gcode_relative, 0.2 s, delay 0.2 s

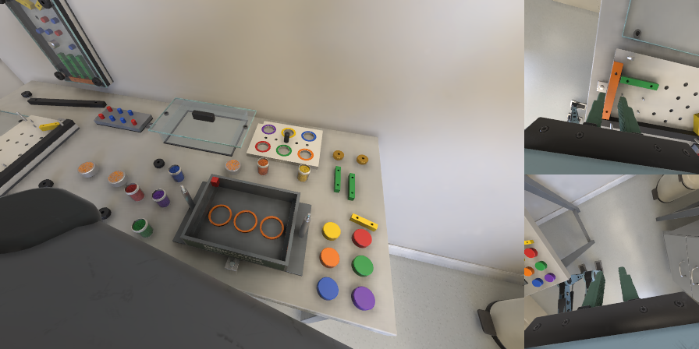R 373 -366 183, 0 0 -100, 0 -100 0, 26. L 190 754 57, 0 0 -100, 99 15 0, 24. Base. Camera 210 30 427, 55 24 -80, 40 -91 0

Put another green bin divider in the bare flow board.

T2 G91 G1 X19.4 Y-43.5 Z5.3 A0.2 B-0.1 C-4.1 S24.1
